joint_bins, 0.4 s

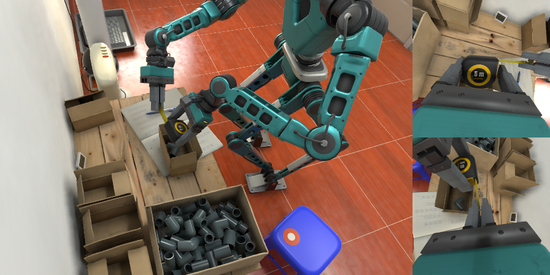R joints 53 -11 -42 43 -115 61 -95, 557 164 213, 9 73 -68, 83 32 46, 9. L joints 27 46 -44 111 -160 73 63, 505 246 193, 62 7 -78, 21 -97 8, 77. Torso joints 62. Camera 570 789 918, -17 -56 -81, -98 17 9

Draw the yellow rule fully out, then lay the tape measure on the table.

128 128 128 128 128 128 128 0 127 125 131 127 126 130 137 198 128
